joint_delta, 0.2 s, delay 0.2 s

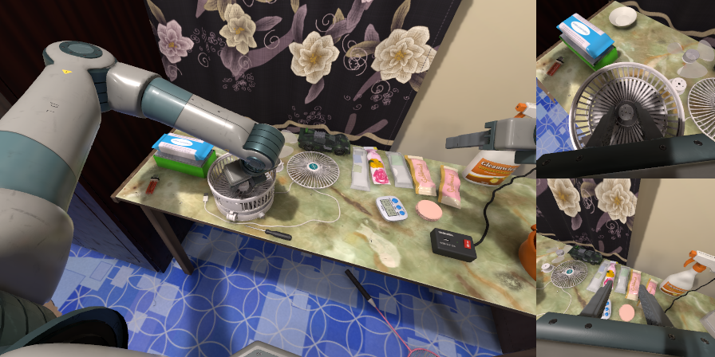R joints 54 48 -33 127 -127 93 39, 653 -266 258, 68 18 -71, 25 -97 0, 60. L joints 92 35 -111 124 -119 94 141, 554 234 64, 31 36 -88, 75 -66 0, 44. Torso joints 606. Base. Head 17 48. Camera 130 23 609, 63 20 -75, 30 -95 0

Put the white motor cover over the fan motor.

R500500500501500500500500 L576512531520578516453512 B500500500
